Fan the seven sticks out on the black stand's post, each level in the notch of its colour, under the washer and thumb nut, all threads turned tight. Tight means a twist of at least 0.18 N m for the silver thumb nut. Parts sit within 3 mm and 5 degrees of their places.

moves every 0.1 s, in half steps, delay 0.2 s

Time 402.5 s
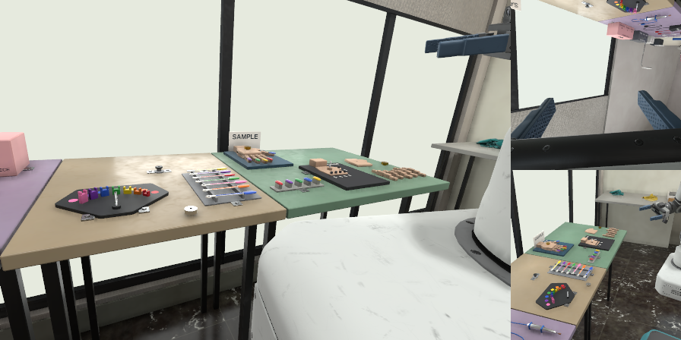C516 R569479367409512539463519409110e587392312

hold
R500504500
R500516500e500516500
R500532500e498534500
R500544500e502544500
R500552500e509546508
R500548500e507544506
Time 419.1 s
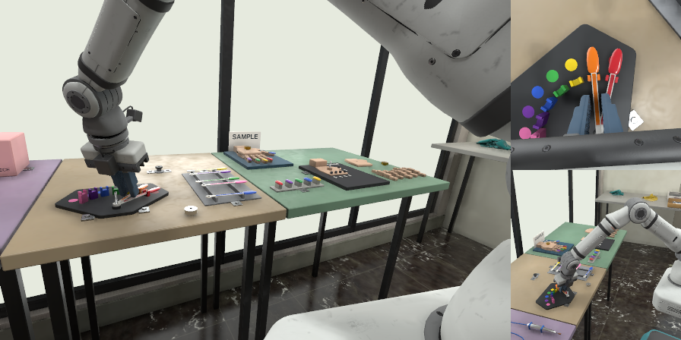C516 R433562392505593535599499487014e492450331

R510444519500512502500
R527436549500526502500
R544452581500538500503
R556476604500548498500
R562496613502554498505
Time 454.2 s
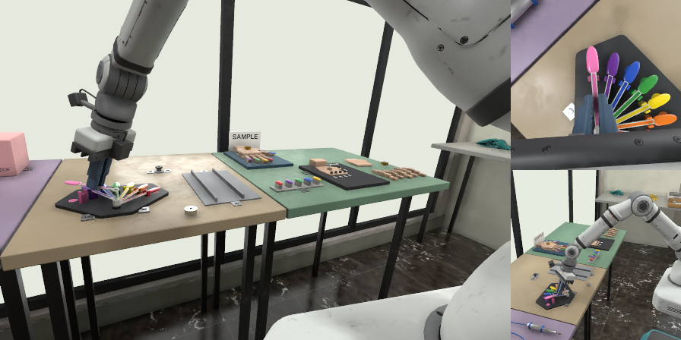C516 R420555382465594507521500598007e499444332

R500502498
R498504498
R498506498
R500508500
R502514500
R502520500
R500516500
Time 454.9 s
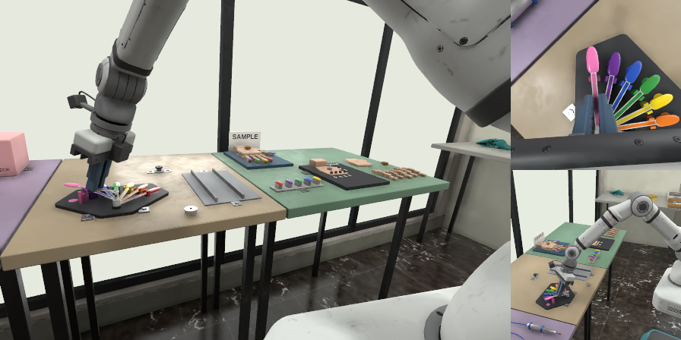C516 R419556382465594507521500598007e499444333

R500510500
hold
hold
R500500500500500500510
R500500500500500500508
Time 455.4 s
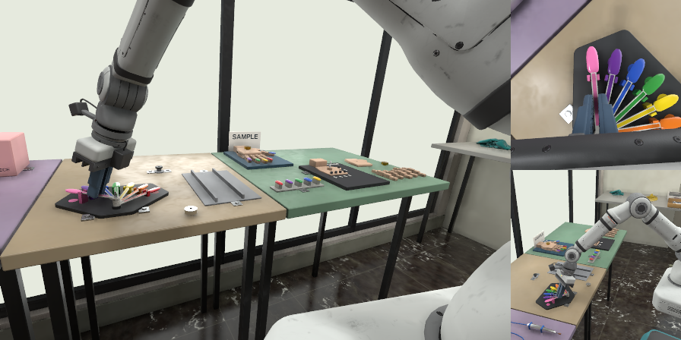C516 R419559382465594507521500598007e497446333

hold
hold
R502498502
R501480506
R503458517500504500504
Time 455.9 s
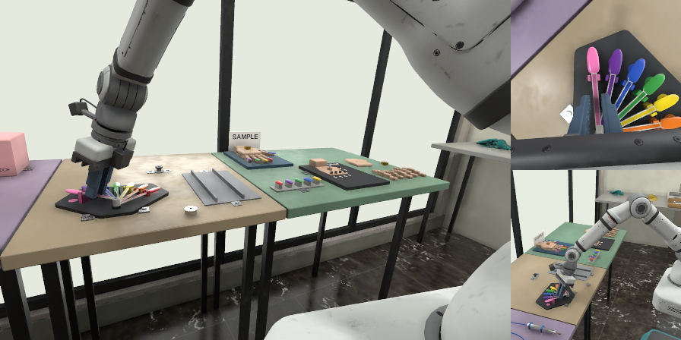C516 R419559382465594507521500598015e498445333

R510454551500512500500
R514464589500522500508
R516482616500532500500
R517494624500536502505
R516498626502538502500
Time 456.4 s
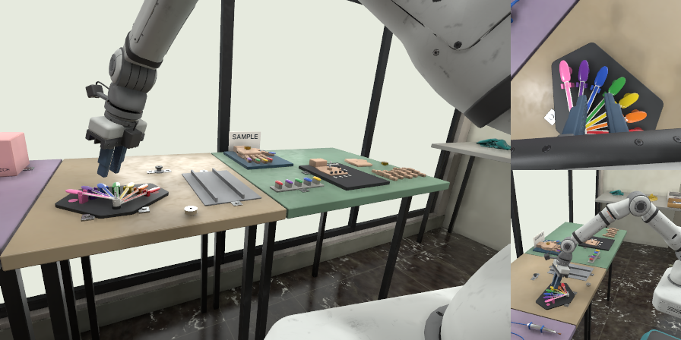C516 R422550396467594511533500594023e501445336

R518500628502540502504
R518500628502540502500
R518502626502540500504
R518508620502536500500
R515518605504528503500
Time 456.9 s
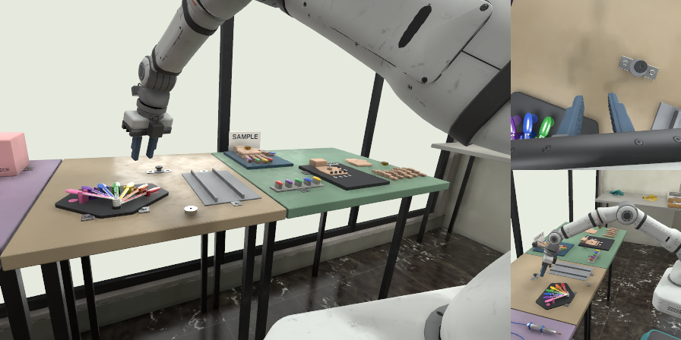C516 R426550431472593523565501576035e501459351

R509532571502518500500
R505540534502510500500
R500528510
R500510502
hold
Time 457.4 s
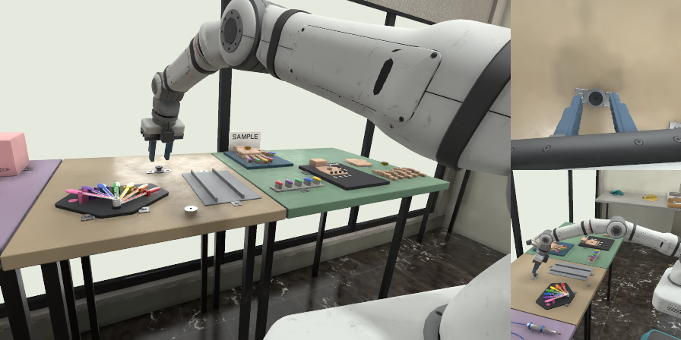C516 R429558451477593530579500562036e499481362

hold
hold
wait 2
R498510500498500500497
R498522500498500498500
R498526500
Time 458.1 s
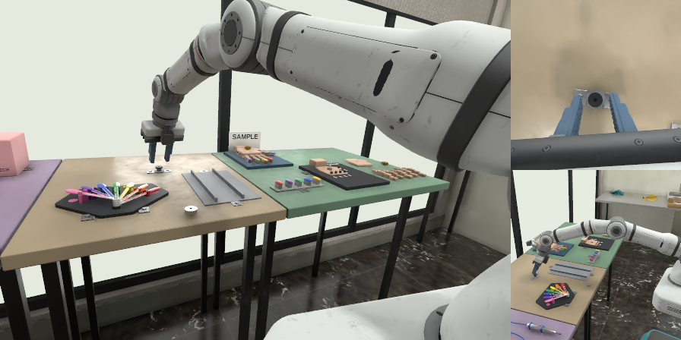C516 R429558451476592530579500562036e499481362

R498522500
R500514500
R500506500500500500483
hold
hold
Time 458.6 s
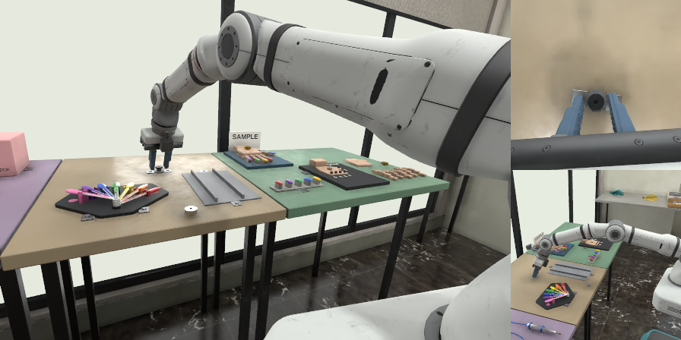C516 R429564451477593529579500562033e498486363

hold
R500496500
R500474500500500500494
R501450494500498500500
R502434464500494500500
R503436429500492500500
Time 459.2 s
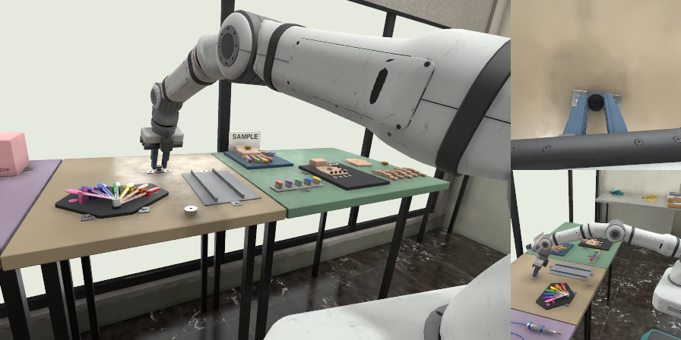C516 R429562451477593529579500562021e498485363

R504456395500492500500
R504484374498490500500
R506500366498490500500
R506502364498490498500
R506502364498488498500
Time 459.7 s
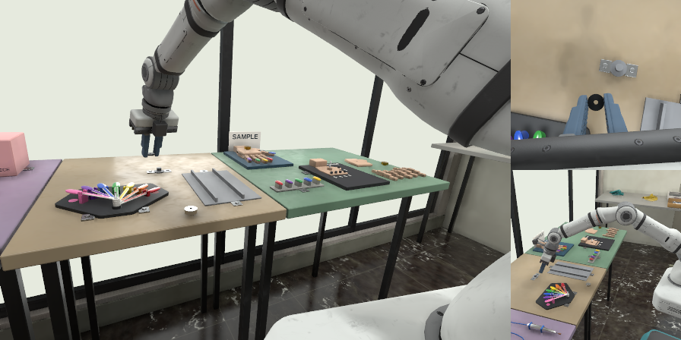C516 R429549426475593528573500568021e502452346

R504502366500488500500
R505502370500490500500
R505504378498492500500
R503514409
R502522443498498500500
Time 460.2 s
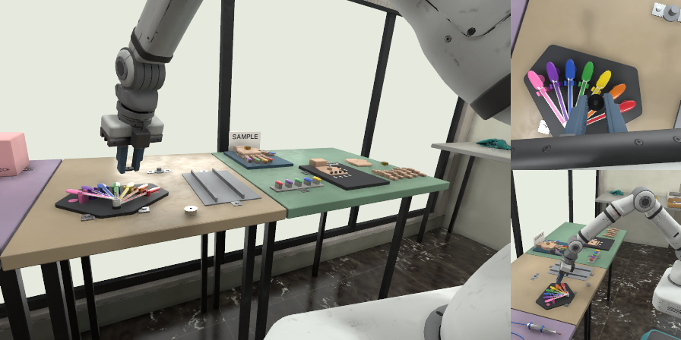C516 R431549390472593526566499575021e505436328

R501518474
R500508492
hold
hold
hold
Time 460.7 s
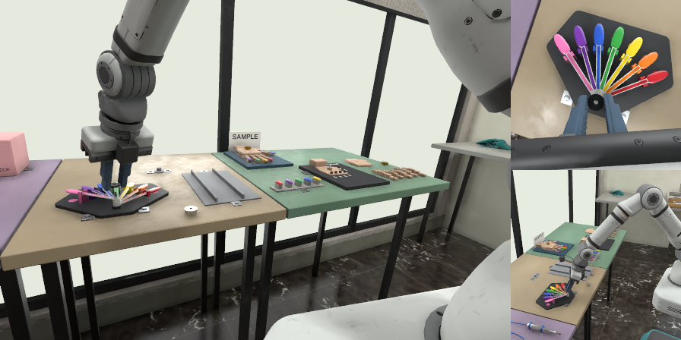C516 R431553379472593524565500576021e504435325

R502504502
R502510502500498500500
R502514502
R502512500
R500510500
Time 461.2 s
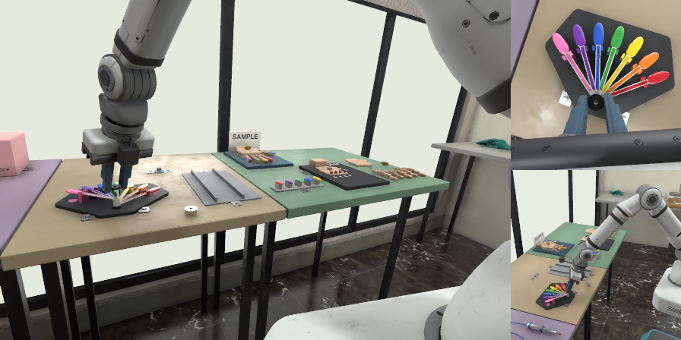C516 R431554380472593524564500577021e504436326

R500510500
R500514500
R500522500
R500516500
R500508500
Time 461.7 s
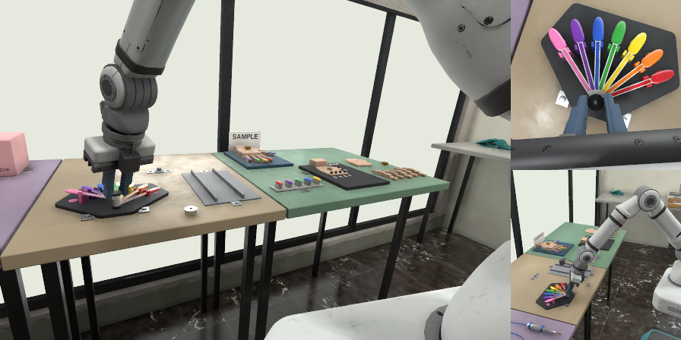C516 R431558380472593524564500577021e502437327

hold
R500500500
hold
hold
R500500500500500500510
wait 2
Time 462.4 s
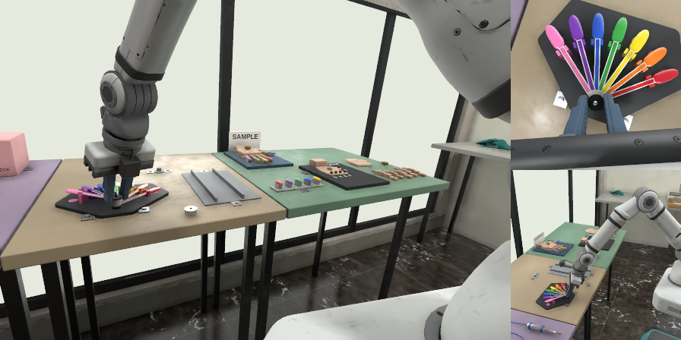C516 R431560380472593524564500577021e501439328

hold
R504486499
R508464500500496498500
R522454501497482495500
R542460503494462491500
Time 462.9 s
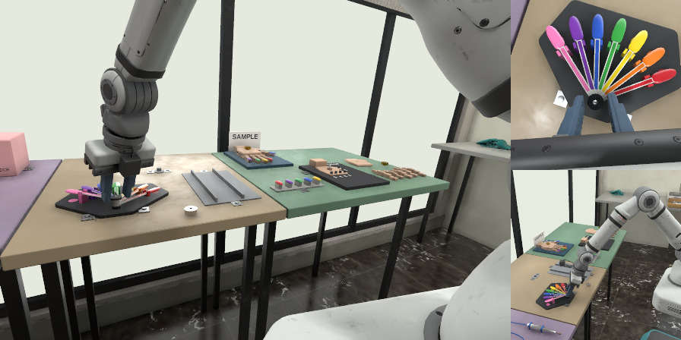C516 R432558380472593524564500577031e502438327

R556472504493446486504
R565484503493436484500
R569496502495430483505
R569502502498428481500
R567502504500428480500
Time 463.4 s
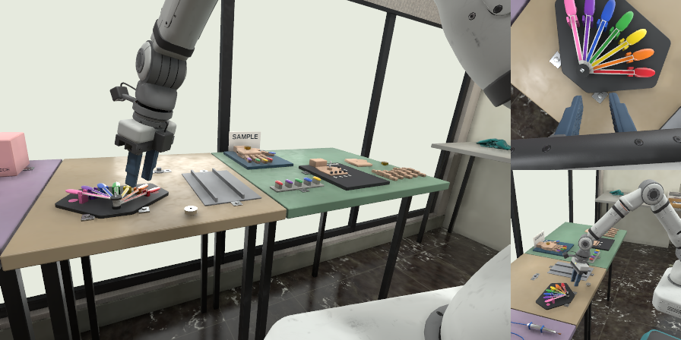C516 R445550380475597507525500597037e511432328

R567500504503430478500
R567506502506430479505
R567522502508432481500
R556536504507440485500
R534546503506458489500
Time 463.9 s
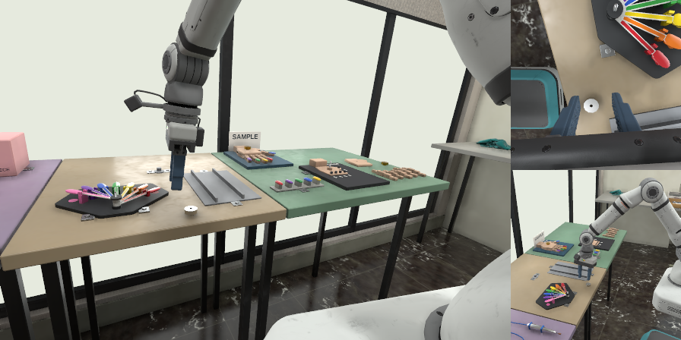C516 R464551381493600497459499591042e516431331

R514542501503478495500
R504526499500492498500
R500508500
R500502500
hold
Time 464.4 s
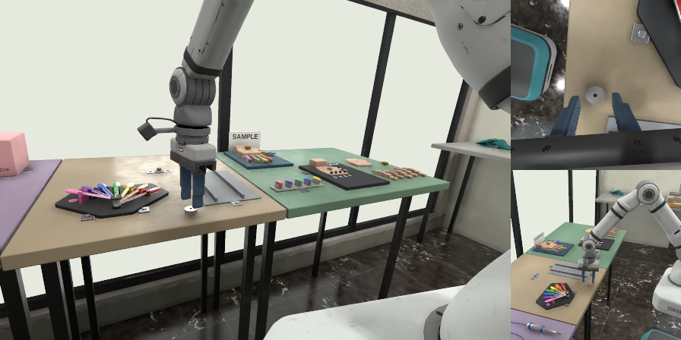C516 R471560381500600499436500577042e514434335

hold
hold
R498510498502500500497
R496522497500500500496
R498526498
R498522500500498500500
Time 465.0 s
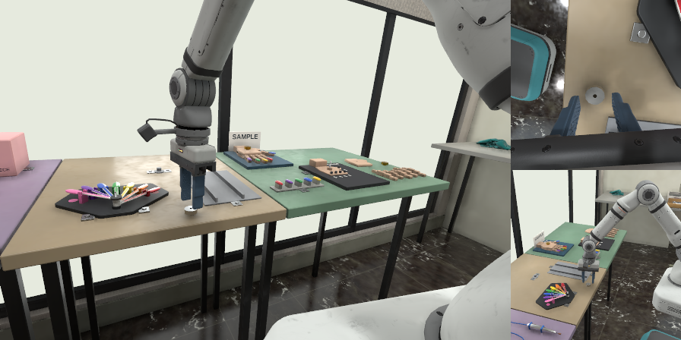C516 R470561381500600500436500577042e514434335

R500514498
R500506498500500500479
R500500500
hold
hold
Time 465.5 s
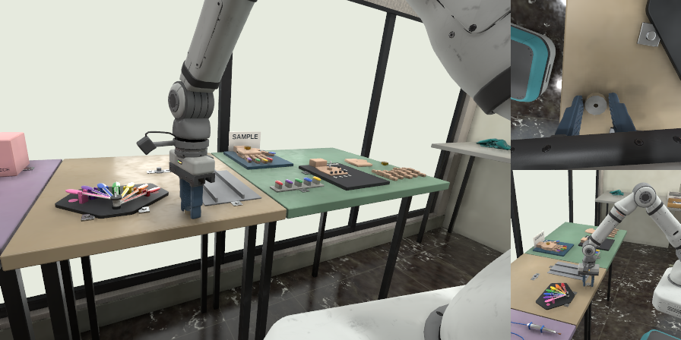C516 R470566381500600499435500576029e512437337

R500496500
R500480500502496500500
R498460500502486500500
R492442498500468500500
R480436498498450500500
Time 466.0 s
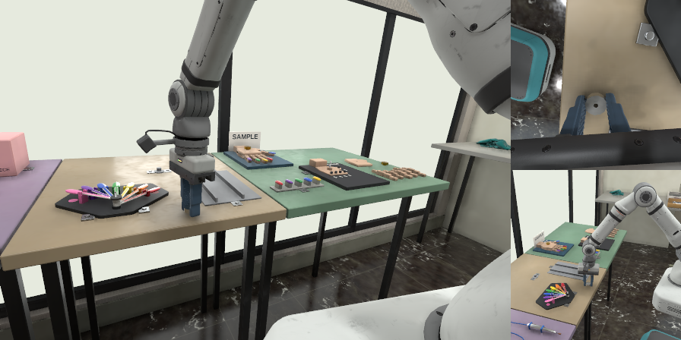C516 R470565381500600500435500576026e512436336

R458450497498438498500
R439472497500432498500
R431490498500430500500
R429496497500432500500
R427500497500432500500
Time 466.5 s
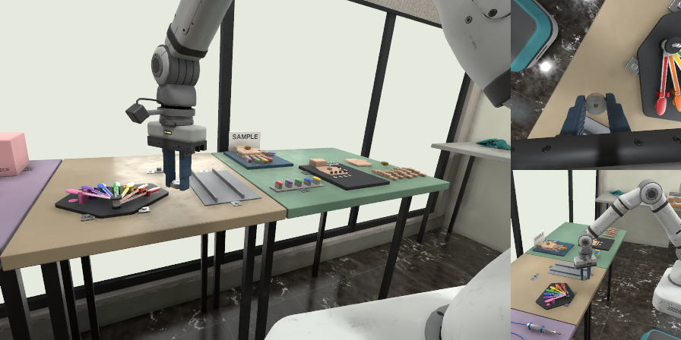C516 R459551380501600500405501531026e511434331

R425500496500432500500
R425502496500436500500
R427502497500442502500
R441510498500462502500
R460516498500480500500
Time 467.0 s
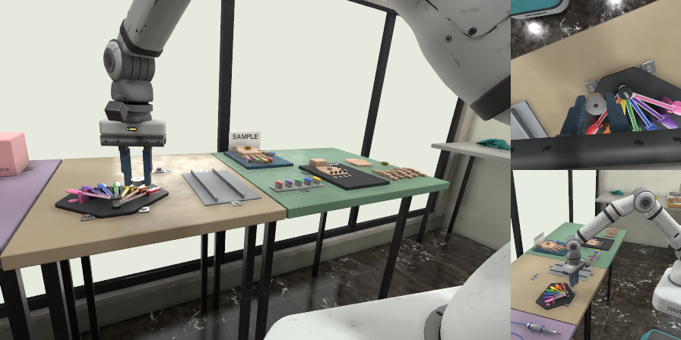C516 R441551380502600499403502474026e501441332

R480512498
R494506499
hold
hold
hold
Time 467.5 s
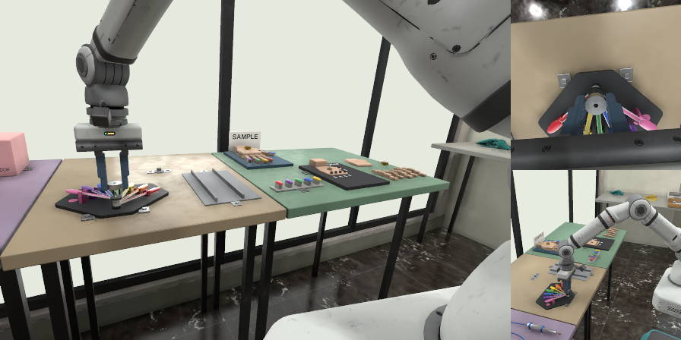C516 R432554379502600499410501456026e495447333

R500502498
R500504498
R500504498
R500504500
R500506500
R500508500
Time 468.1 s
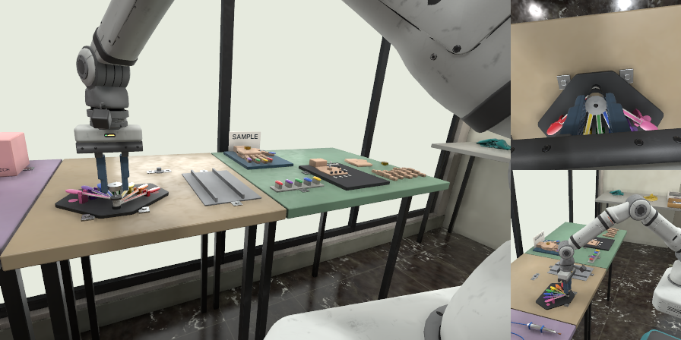C516 R432555379502600499410501456026e495447333

R500508500
R500508500
R500506500
R500504498
hold
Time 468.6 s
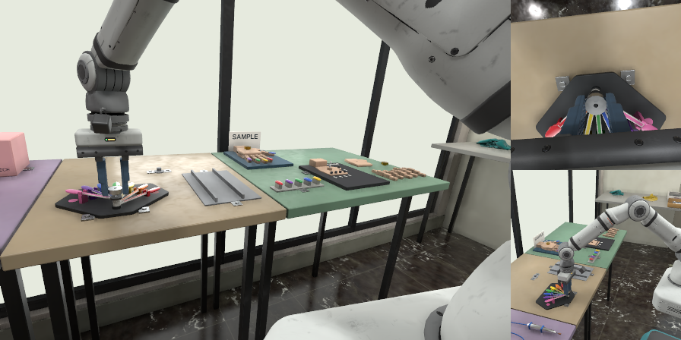C516 R432557379501600499410501456025e495448333

hold
R500502498500544500500
R500502498500586500500
R500502498500602500500
R500502498500604500500
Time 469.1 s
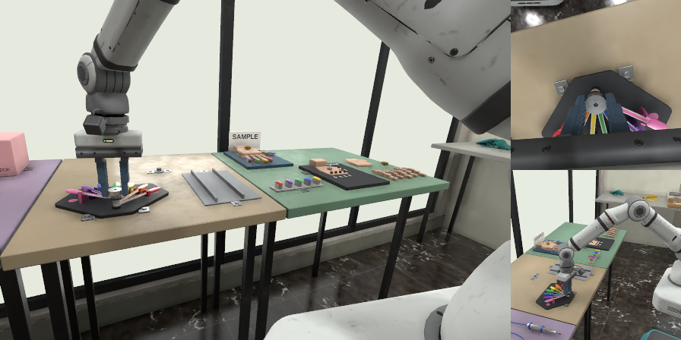C516 R432557379501600499401501486025e495448333

R500502498500606500500
R500502498500606500500
R500502498500606500500
R500502498500604500500
R500502498500604500500
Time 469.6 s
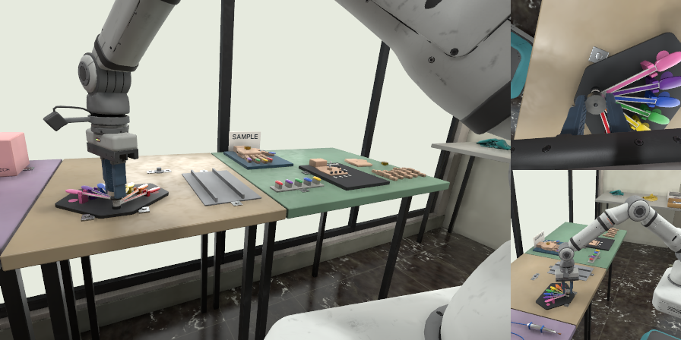C516 R432557379501600499426501567025e495448333

R500502500500606498500
R500502500500606498500
R500502500500604500500
R500502500500604500500
R500502500500606500500
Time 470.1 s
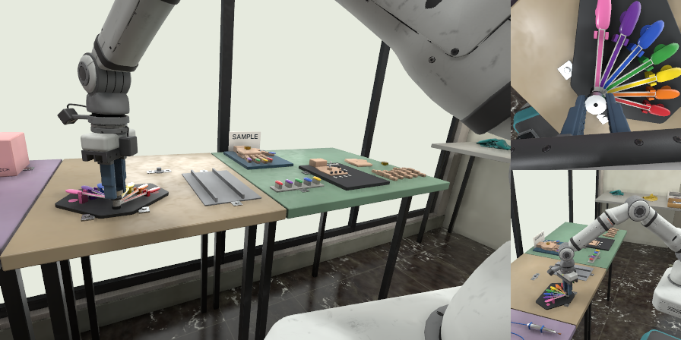C516 R432558379501600499515501599025e495448333

R500502500500606500500
R500502500500604500500
R500502500500604500500
R500502500500606500500
R500502500500606500500
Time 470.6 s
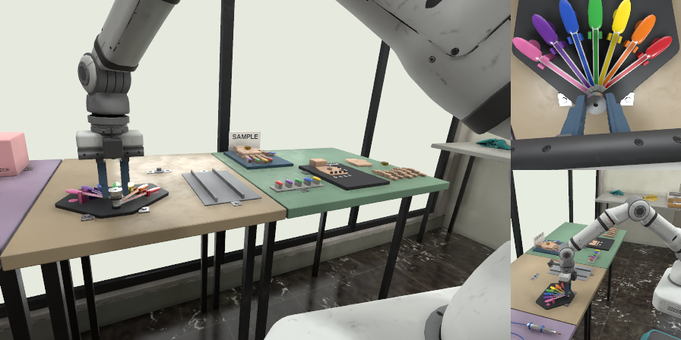C516 R432558379501600499594499534025e495448333

R500502500500606498500
R500500500500604498500
R502500500500604500500
R502500500500604500500
R502500500500604500500
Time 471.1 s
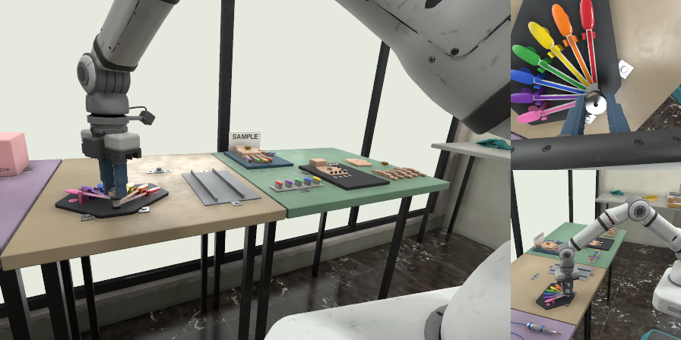C516 R432558379501600500586499449025e495448333

R502500500500604500500
R502500500500604500500
R502500500500604500500
R502500500500598500500
R502500500500560500500
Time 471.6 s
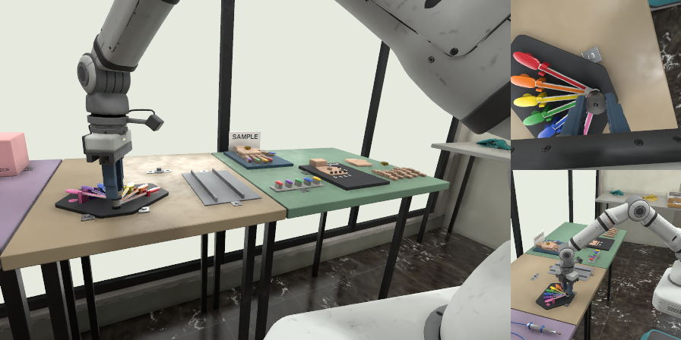C516 R432558379501600500495500400025e495448333

R502500500500522500500
hold
hold
R502500498500492500510
R502500498500480500509
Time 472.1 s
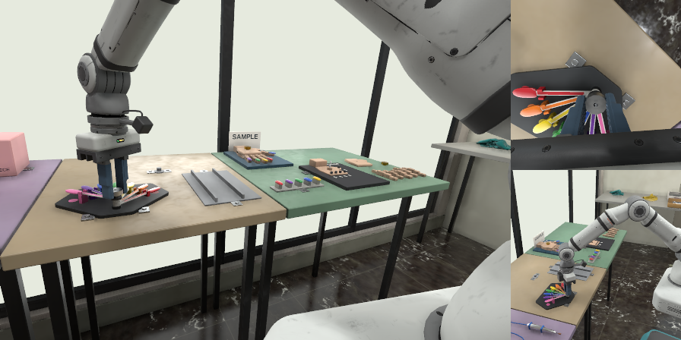C516 R432558379501600500468500405025e495448333

R502500498500444500500
R500500500500408500500
R500500502500392500500
R500500500500390500500
R500498500500390500500
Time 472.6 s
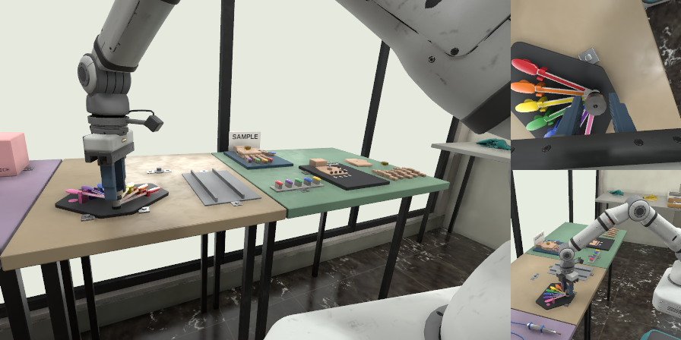C516 R432558379501600500518499402034e495448333

R500498500500388500500
R500500500500388500500
R500500500500390500500
R500500500500390500500
R500500500500390500500
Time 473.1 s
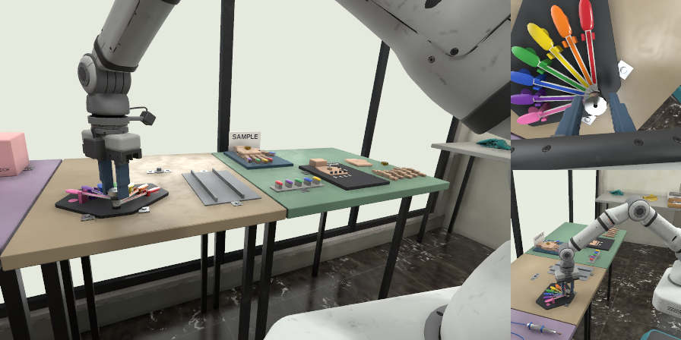C516 R432558379501600500594499466034e495448333

R500500500500390500500
R500498500500390500500
R500498500500390500500
R500500500500390500500
R500500498500390500500
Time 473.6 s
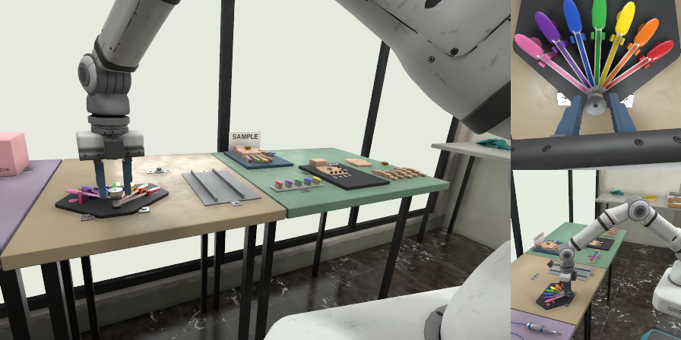C516 R432558379501600500577500564034e495448333

R500500498500390500500
R500498500500390500500
R500500500500388500500
R500500500500388500500
R500500500500390500500
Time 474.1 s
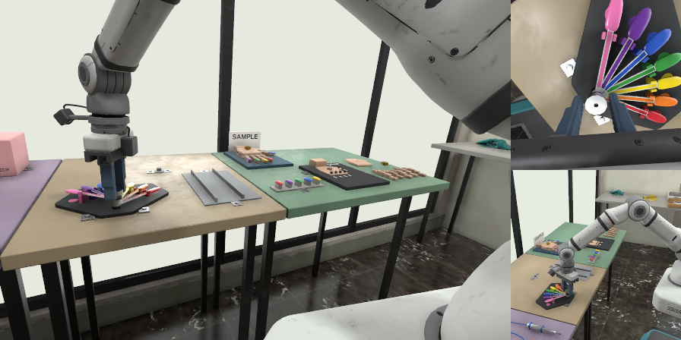C516 R432558379501600499484501599034e495448333

R500500500500390500500
R500500500500390500500
R500498500502390500500
R500498500500390500500
R500500498500390500500
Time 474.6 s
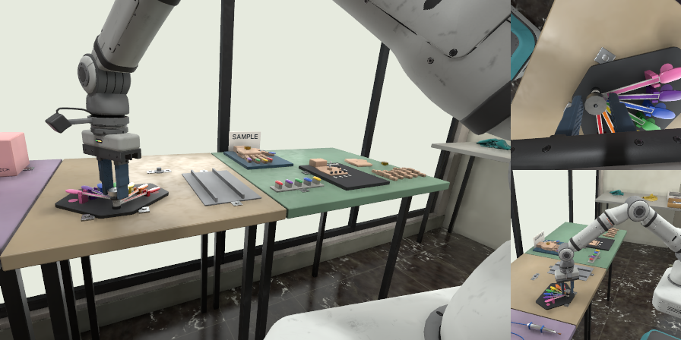C516 R432558379501600499406502535034e494449333

R500500500500396500483
R500498500500434500500
R500500500500476500500
R500500500500500500500
R500500500500518500500
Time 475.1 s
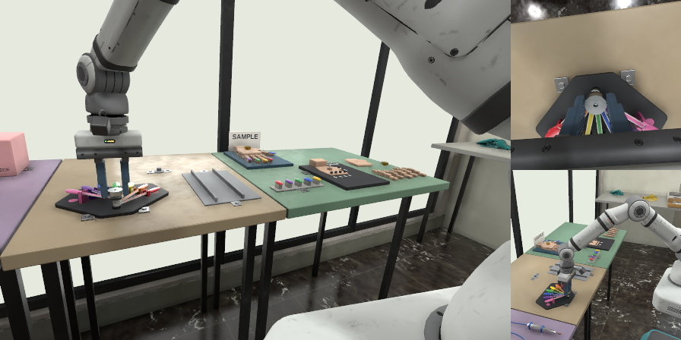C516 R432558379501600500410501456026e494449333

R500500500500556500500
R500500500500592500500
R500500500500608500500
R500500500500610500500
R500500500500610500500
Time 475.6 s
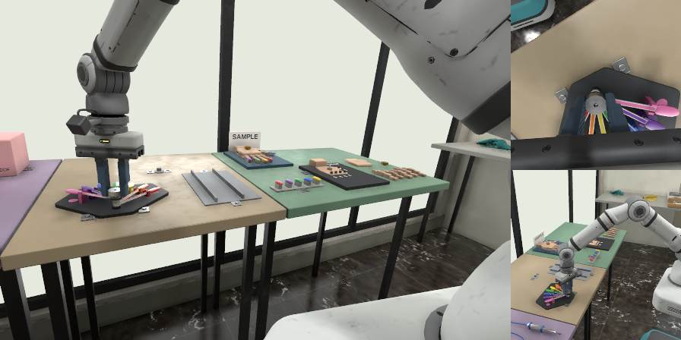C516 R432558379501600499401501514025e495449333

R500500500500610500500
R500500500500610500500
R500500500500612500500
R500500500500612500500
R500500500500610500500
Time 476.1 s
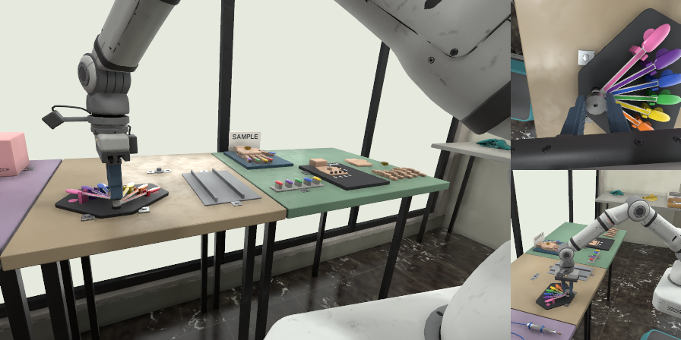C516 R432558379501600499453501588025e495448333

R500500500500610500500
R500500500500610498500
R500500500500612498500
R500500500500612500500
R500500500500610500500
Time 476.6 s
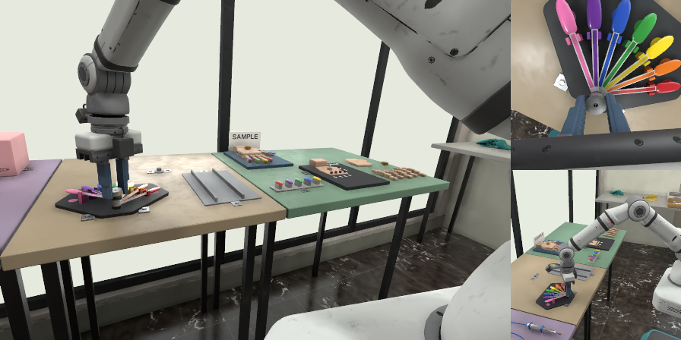C516 R432558379501600499553500585025e495448333

R500500500500610500500
R500500500500610500500
R500500500500612500500
R500500500500612498500
R500500500500610498500
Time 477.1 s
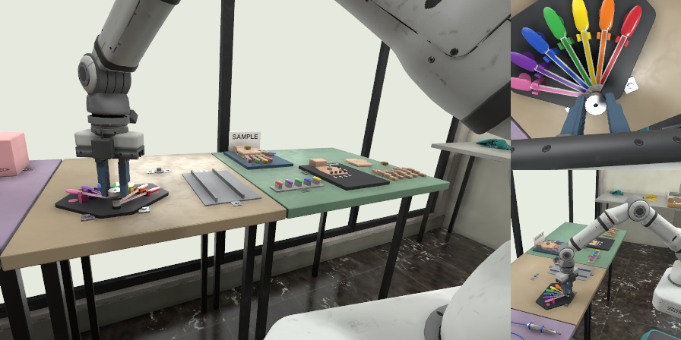C516 R432558379501600499599499487025e495448333

R500500500500610500500
R500500500500610500500
R500500500500612500500
R500500500500612500500
R500500500500610500500
